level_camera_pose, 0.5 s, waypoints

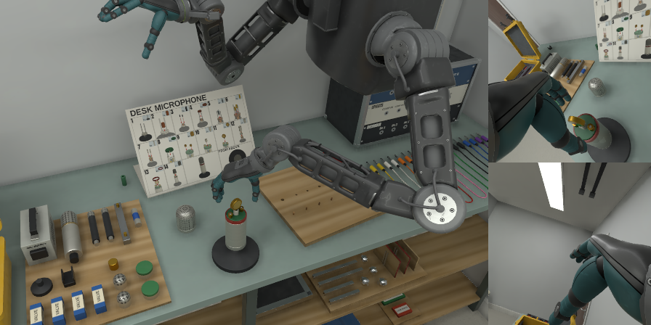R -251 380 926, -57 57 -59, -59 -79 -19, 96, tips 15 -12 123, 21 106 124, 4 106 125, -13 107 122. L -3 775 842, 0 100 0, 98 0 -19, 75, tips 15 -1 124, 21 -92 125, 4 -92 126, -12 -92 122. Base. Camera 1009, 1 62 78, 100 -2 0
R437595482443557441441421481096t500500500i500500500m500500500r500500500 L499694461500600500598500481075t500500500i500500500m500500500r500500500 B500500500

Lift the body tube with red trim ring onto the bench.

L498716461499600501598501481075
